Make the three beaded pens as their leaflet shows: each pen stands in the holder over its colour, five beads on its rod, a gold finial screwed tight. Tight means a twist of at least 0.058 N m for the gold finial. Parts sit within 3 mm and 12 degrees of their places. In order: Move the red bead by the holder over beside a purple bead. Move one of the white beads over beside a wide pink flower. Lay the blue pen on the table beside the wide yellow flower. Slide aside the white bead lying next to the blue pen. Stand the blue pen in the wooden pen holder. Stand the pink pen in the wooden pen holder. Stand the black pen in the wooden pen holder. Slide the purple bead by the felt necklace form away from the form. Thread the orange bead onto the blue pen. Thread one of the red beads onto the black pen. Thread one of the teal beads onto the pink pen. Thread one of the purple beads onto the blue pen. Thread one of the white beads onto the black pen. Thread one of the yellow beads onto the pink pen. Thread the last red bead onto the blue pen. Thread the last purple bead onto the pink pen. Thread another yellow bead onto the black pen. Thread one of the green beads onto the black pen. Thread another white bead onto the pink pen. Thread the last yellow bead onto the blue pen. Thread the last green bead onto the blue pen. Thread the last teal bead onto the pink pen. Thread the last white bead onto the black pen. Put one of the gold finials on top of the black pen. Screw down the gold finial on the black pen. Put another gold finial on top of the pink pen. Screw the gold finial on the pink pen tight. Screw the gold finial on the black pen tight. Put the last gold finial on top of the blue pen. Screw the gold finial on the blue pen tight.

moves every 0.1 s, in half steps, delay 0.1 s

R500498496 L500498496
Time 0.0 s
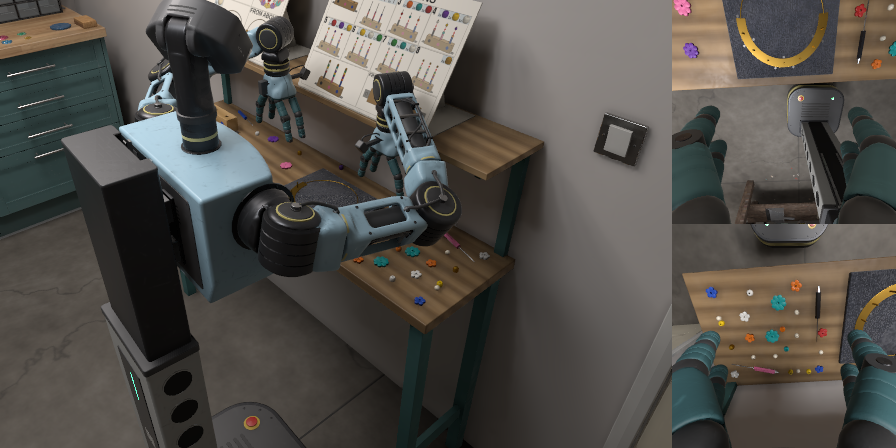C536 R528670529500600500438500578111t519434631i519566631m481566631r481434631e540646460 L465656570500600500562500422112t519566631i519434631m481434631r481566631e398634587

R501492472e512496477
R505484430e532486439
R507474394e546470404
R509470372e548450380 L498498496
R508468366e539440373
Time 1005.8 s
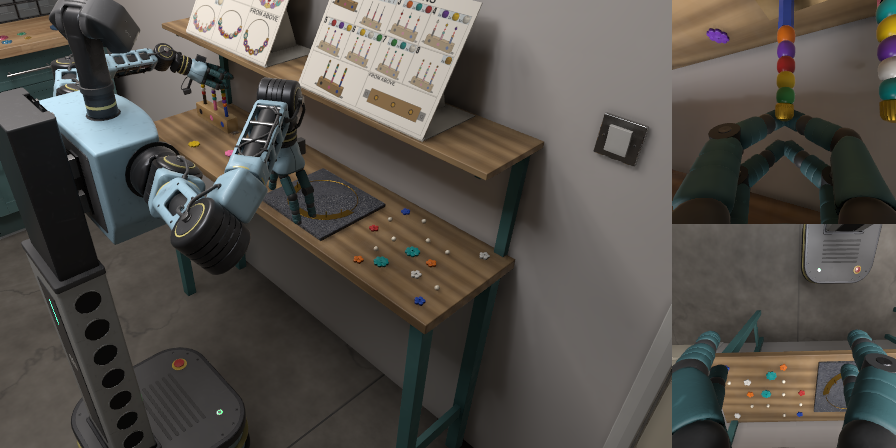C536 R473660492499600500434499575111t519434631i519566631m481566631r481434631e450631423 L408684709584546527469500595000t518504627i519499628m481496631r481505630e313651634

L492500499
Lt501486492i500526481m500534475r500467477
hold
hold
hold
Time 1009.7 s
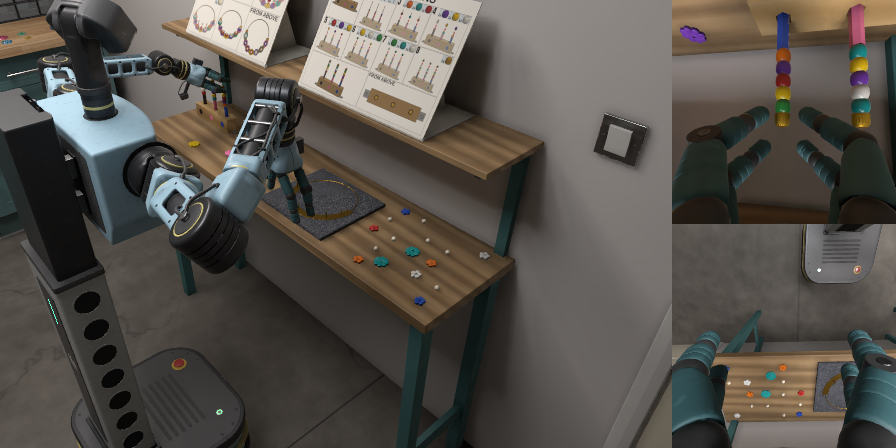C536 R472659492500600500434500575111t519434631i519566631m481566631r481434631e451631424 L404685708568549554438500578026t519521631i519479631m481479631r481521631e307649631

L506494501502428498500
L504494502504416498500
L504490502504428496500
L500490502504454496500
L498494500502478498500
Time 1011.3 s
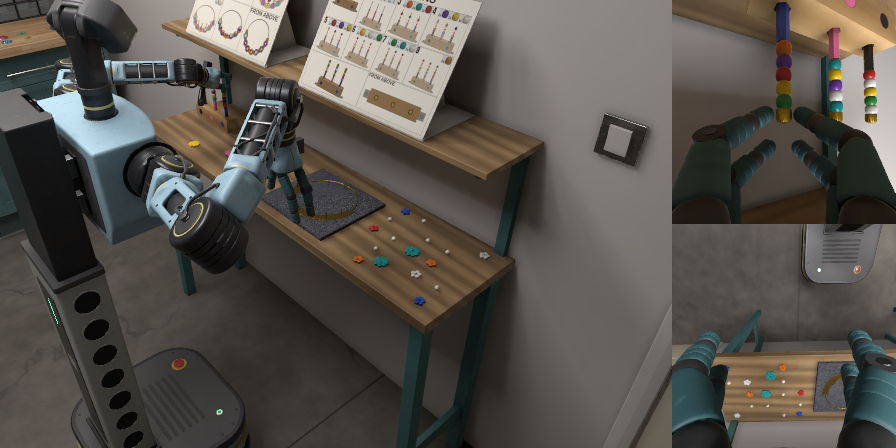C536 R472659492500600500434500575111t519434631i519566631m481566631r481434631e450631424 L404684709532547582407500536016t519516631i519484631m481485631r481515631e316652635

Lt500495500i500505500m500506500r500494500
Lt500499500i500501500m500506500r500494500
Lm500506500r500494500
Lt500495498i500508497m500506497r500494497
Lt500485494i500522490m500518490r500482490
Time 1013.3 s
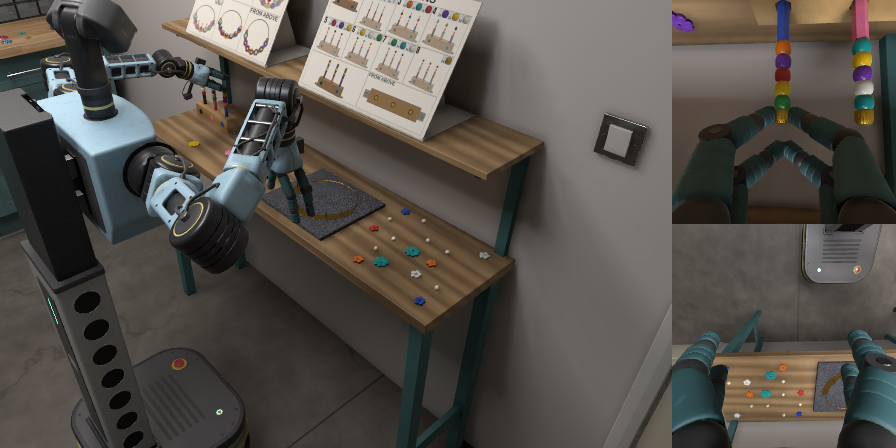C536 R472659492500600500434500575111t519434631i519566631m481566631r481434631e451631424 L406684709570548553440500580007t519509630i519487632m481495630r481505630e308649632

L498498498502534498500
L498498498500536498500
L498498498500536498500
L498496498500534500500
L500496498500526500500t500480490i500538475
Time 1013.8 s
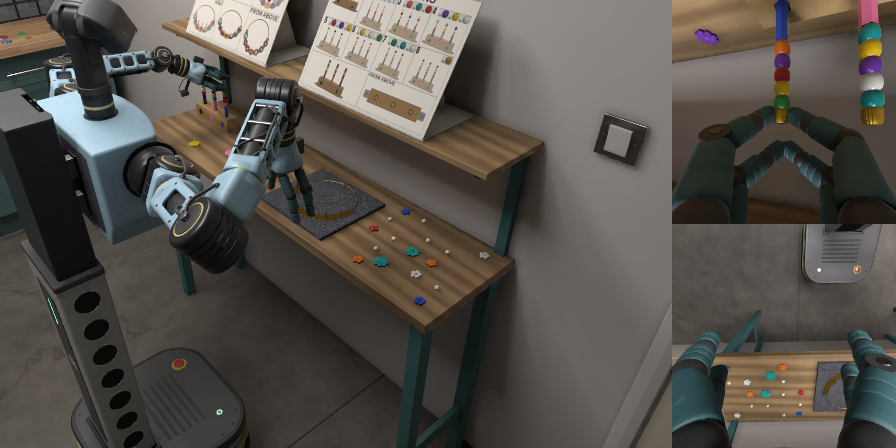C536 R472659492500600500434500575111t519434631i519566631m481566631r481434631e450631424 L406684709581547535460500592007t519509630i519486632m481495630r481505630e310650633

hold
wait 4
Li500538473
hold
L496496496
Li501537474
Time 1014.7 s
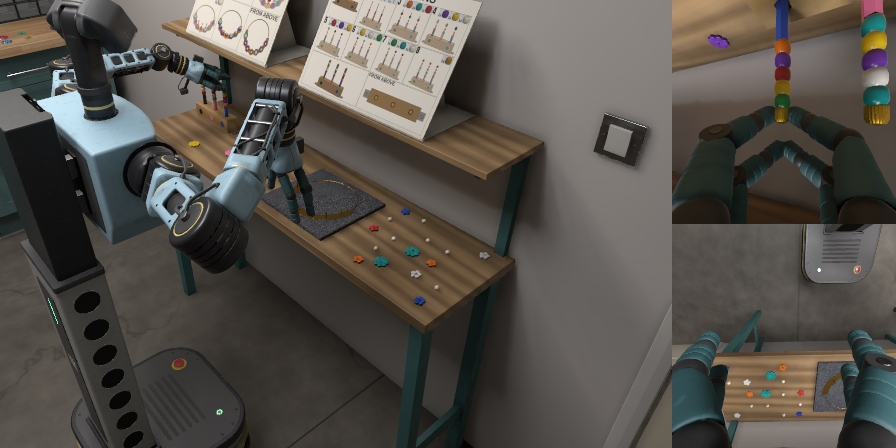C536 R472659492500600500434500575111t519434631i519566631m481566631r481434631e450631424 L406684709584548528469500595007t519509630i519487632m481495630r481505630e312651634

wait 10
Lt499479489i501537474
hold
Lt500487495i501525487m500519489r500481489
Lt500498499i500505498m500503498r500497498
Lt500502500i500498500m500498500r500502500
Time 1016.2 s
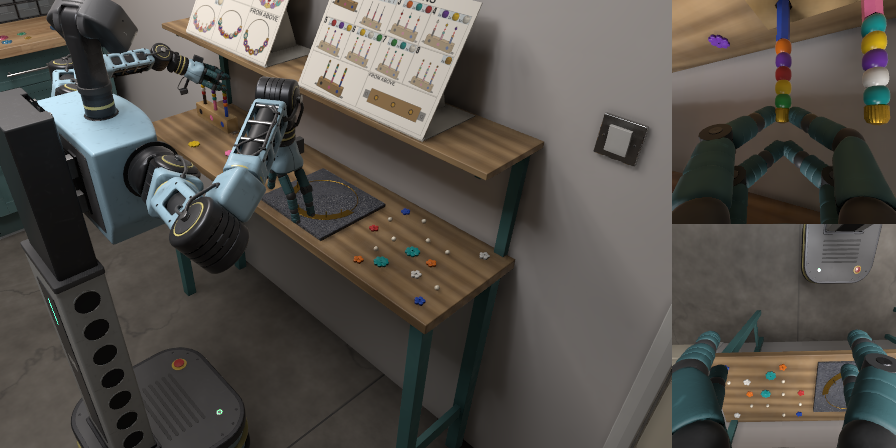C536 R472659492500600500434500575111t519434631i519566631m481566631r481434631e450631424 L406684709584547527469500595007t519510631i519487632m481495630r481505630e312651634

Lt500503500i500496500m500496500r500504500
Lt500507500i500493499m500490500r500510500
Lt500511500i500491499m500488501r500512501
Lt500507500i500496499
Lm500494501r500507501
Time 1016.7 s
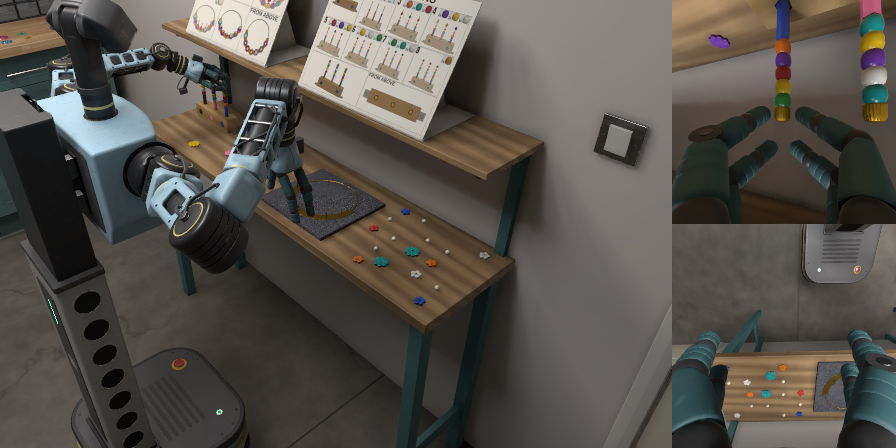C536 R472659492500600500434500575111t519434631i519566631m481566631r481434631e450631424 L405684709584548527469500595025t519520631i519479631m481484631r481516631e312651634

Li500501500m500497500
Lm500498500
hold
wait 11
L498500498500480500500
L498502496500460500500
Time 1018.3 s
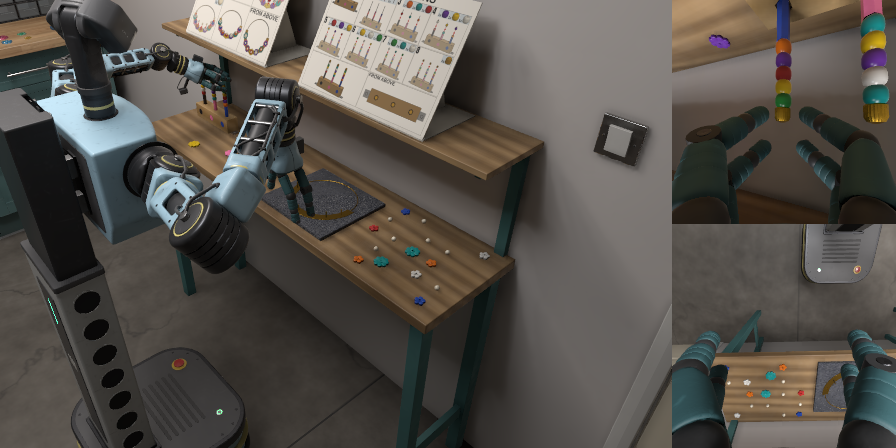C536 R472659492500600500434500575111t519434631i519566631m481566631r481434631e450631424 L405684709583548528468500595026t519521631i519479631m481480631r481520631e312651634

L499500492502446498500
L499496490502444498500
L503494490502446496500
L505494492502446496500
L504494498502440498500e517500512
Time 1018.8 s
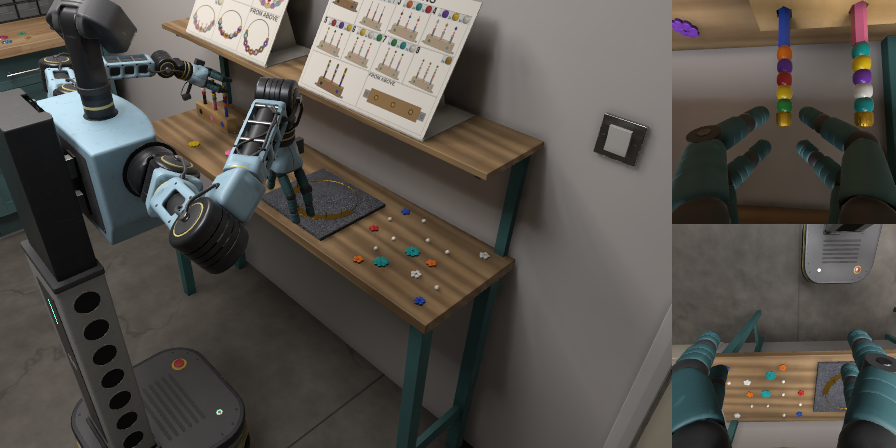C536 R472659492500600500434500575111t519434631i519566631m481566631r481434631e451631424 L405685708568548555437500578026t519521631i519479631m481479631r481521631e307649631

L504494502502426498500
L504490504504422496500
L502488502504442496500
hold
hold
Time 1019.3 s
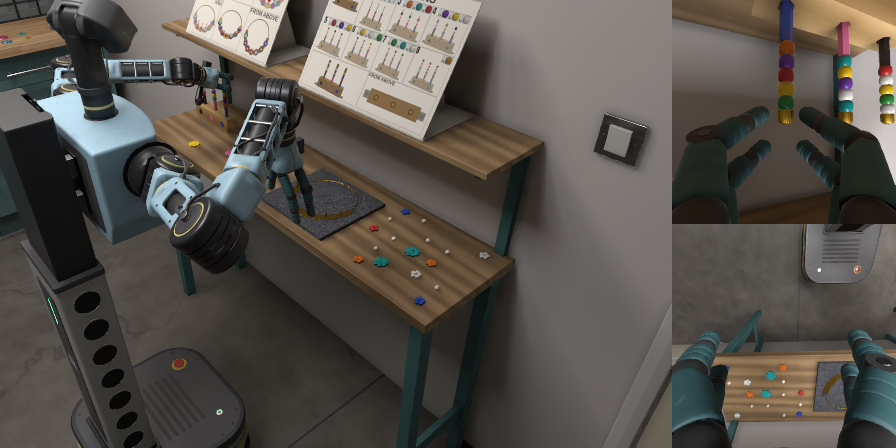C536 R472659492500600500434500575111t519434631i519566631m481566631r481434631e451631424 L406684709539547580410500544026t519521631i519479631m481479631r481521631e314650635

hold
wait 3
L500500500
hold
L498500500
L498500500
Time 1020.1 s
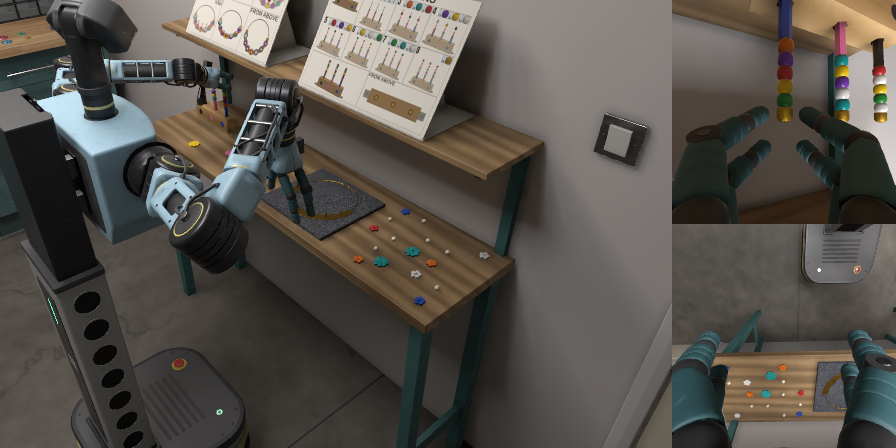C536 R472659492500600500434500575111t519434631i519566631m481566631r481434631e450631424 L405684709536547581409500541026t519521631i519479631m481479631r481521631e315650635

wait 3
L498498498
hold
hold
L498496498t500496500i500505500m500505500r500495500
hold
L498498498t500496500i500505500m500505500r500495500
Lt500496500i500505500m500505500r500495500
Lt500496500i500505500m500505500r500495500
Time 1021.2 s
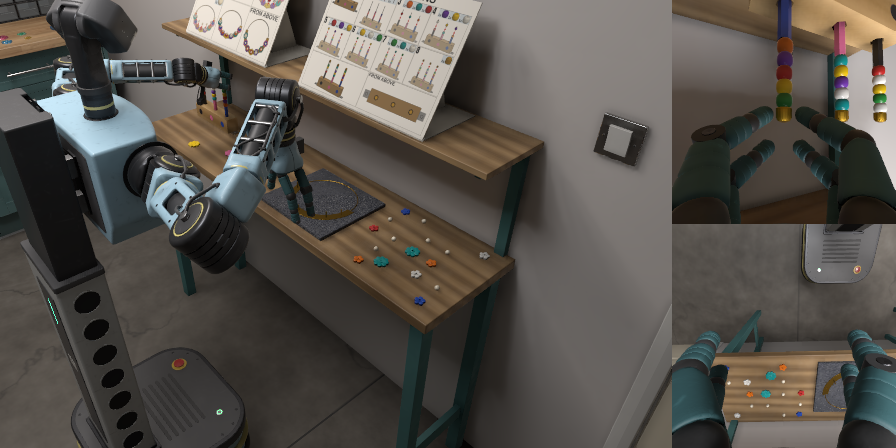C536 R472659492500600500434500575111t519434631i519566631m481566631r481434631e450631424 L405684709536547581409500541018t519517631i519483631m481484631r481516631e315650635

Lt500496500i500505500m500505500r500495500
L498498498t500496500i500505500m500505500r500495500
Lt500501500i500500499m500505500r500495500
Lt500501500i500500499m500505500r500495500
Lm500505500r500495500
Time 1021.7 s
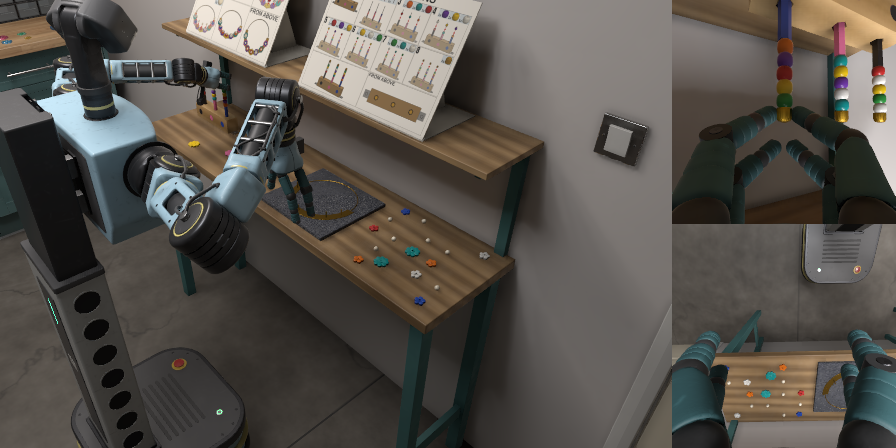C536 R472659492500600500434500575111t519434631i519566631m481566631r481434631e450631424 L405684709536547581409500541011t519514631i519487632m481491631r481509631e315650635

L498498500498502500500t500494498i500509497m500506497r500493497
L498498498498510500500t500485494i500522490m500518489r500481489
L498498500500522500500t500478489i500533481m500529480r500471479
L498498500500532500500t500477488i500534478m500530478r500469477
L496498500500536500500i500534478m500530478
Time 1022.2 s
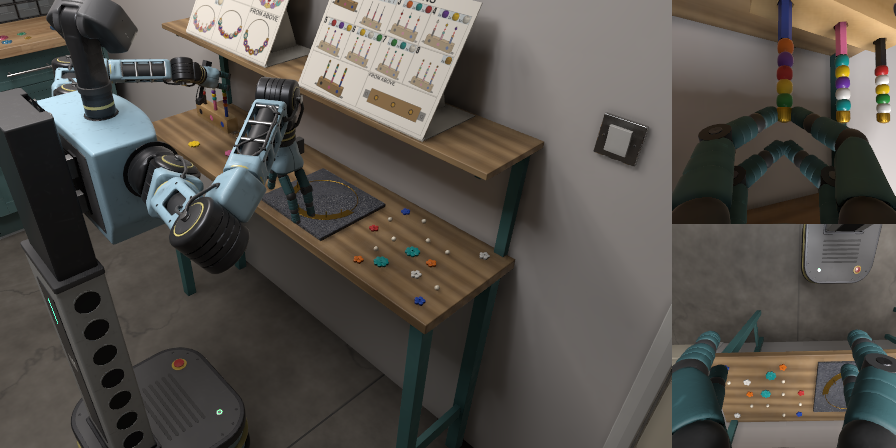C536 R472659492500600500434500575111t519434631i519566631m481566631r481434631e450631424 L405684709540547579411500545007t519512630i519488631m481495630r481505630e314650635

L496498500500536500500
L498500500500536500500t500479489i500535477
L498500498500538500500
L498500498500538500500
L498498500500538498500
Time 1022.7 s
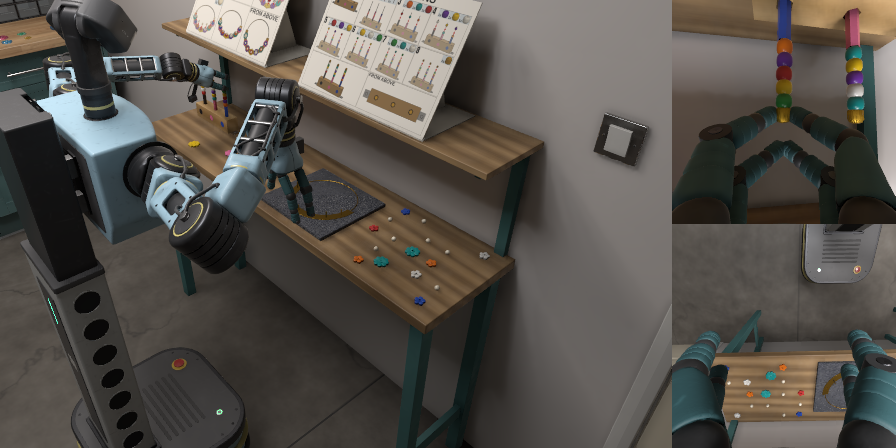C536 R472659492500600500434500575111t519434631i519566631m481566631r481434631e450631424 L406684709560548564427500568007t519511630i519488631m481495630r481505630e309649632

L498498500500538498500
L496498500500536500500
L496498500502536500500
L498498500502536500500
L498500500500538500500
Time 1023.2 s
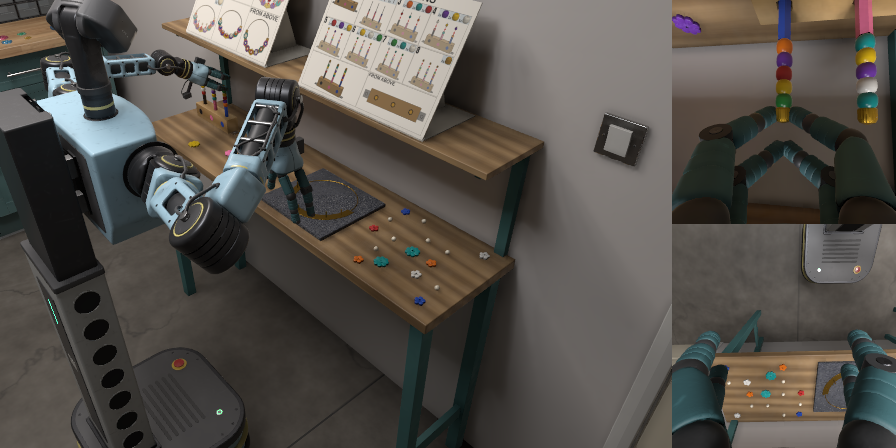C536 R472659492500600500434500575111t519434631i519566631m481566631r481434631e450631424 L406684709573548549444500583007t519510629i519488631m481495630r481505630e308649632

L498498498500538498500t499481490
L498498498500538498500
L498498498500528498500
hold
hold
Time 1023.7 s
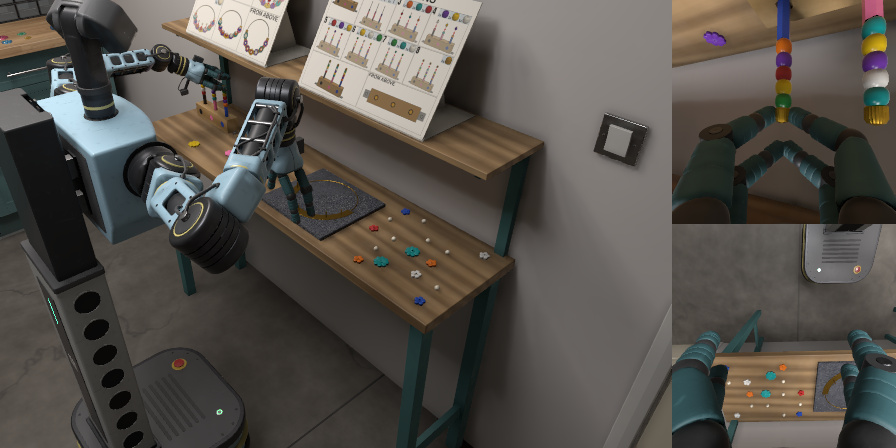C536 R472659492500600500434500575111t519434631i519566631m481566631r481434631e450631424 L406684709583547529466501594007t519510629i519487632m481495630r481505630e312650634

hold
Lt500482491i500537475
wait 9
Lt499482492i501537474
hold
hold
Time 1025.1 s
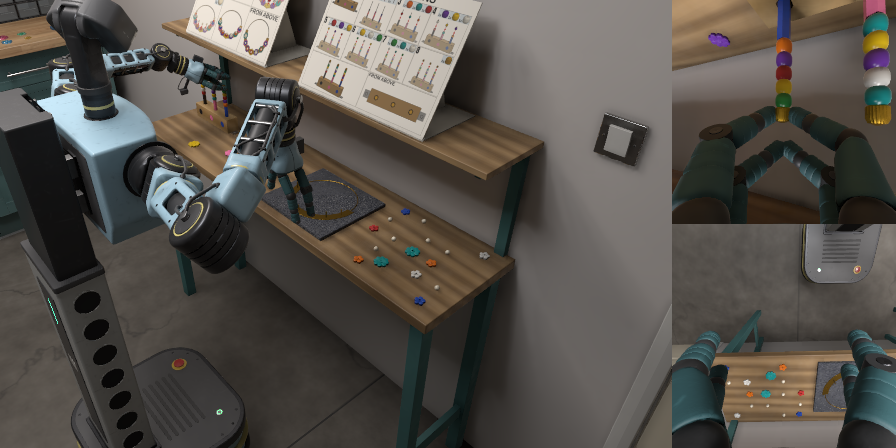C536 R472659492500600500434500575111t519434631i519566631m481566631r481434631e450631424 L406684709584547527469501595007t519510629i519487632m481495630r481505630e312651634

Lt500489495i501525486m500519488r500481488
Lt500498499i500504498m500503498r500496498
Lt500502500i500498500m500498500r500502500
Lt500503500i500496500m500496500r500504500
L500498498t500508500i500493499m500489500r500511500
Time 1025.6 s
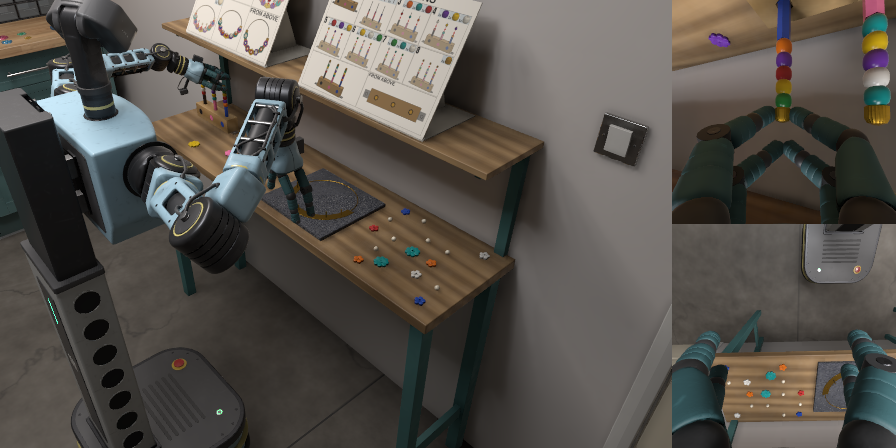C536 R472659492500600500434500575111t519434631i519566631m481566631r481434631e450631424 L406684709584547527469501595012t519512630i519485632m481493630r481507630e312651634

Lt500511501i500493499m500488501r500512501
Lt500507501i500496500r500511501
Lt500502501i500499500m500494501
hold
hold
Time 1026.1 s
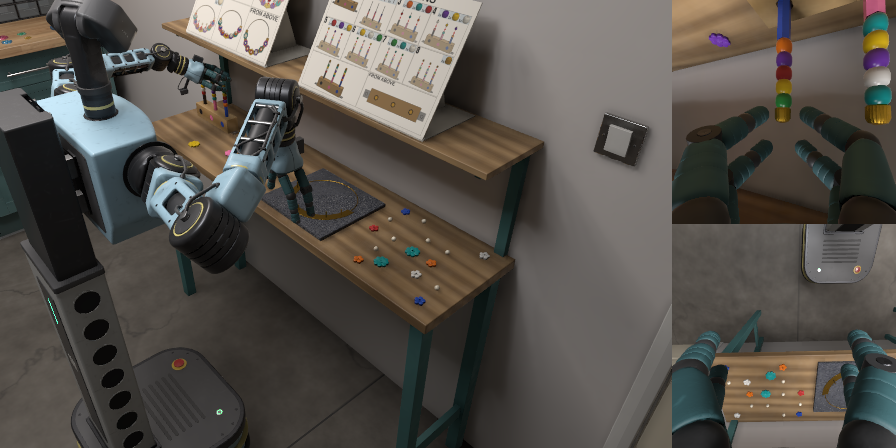C536 R472659492500600500434500575111t519434631i519566631m481566631r481434631e450631424 L406684709584547527469501595026t519521631i519479631m481480631r481520631e312651634

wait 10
L494498495
L477496490502500500500
L453494483t500506500i500495500m500494500r500506500
L438492480502496500500t500516500i500484500m500483500r500517500
L430492477500490500500
L432492477500480500500
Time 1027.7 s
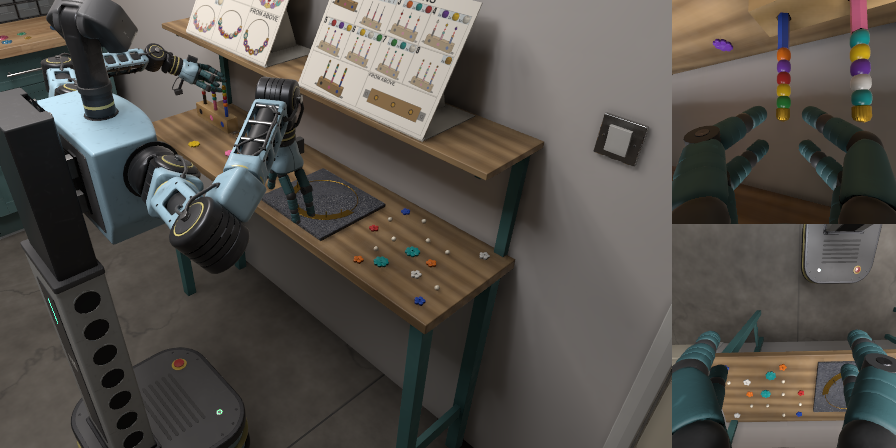C536 R472659492500600500434500575111t519434631i519566631m481566631r481434631e450631424 L400684707584547528468500595037t519527631i519474631m481474631r481526632e307649631

L432496477500470500500
L434498479500462502500e439476451
L434498479500458500500e445474450
L436496479500456500500e451472451
L442494480500458498500e460466456
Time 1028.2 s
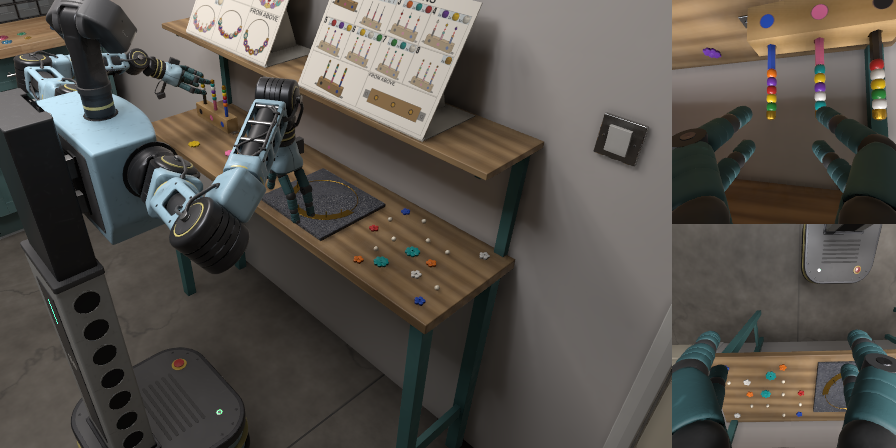C536 R472659492500600500434500575111t519434631i519566631m481566631r481434631e451632424 L386683703575548545449499586057t519536631i519463631m481463631r481537631e294644622

L459494484500472498500e473470467
hold
hold
L498498498500498500500
hold
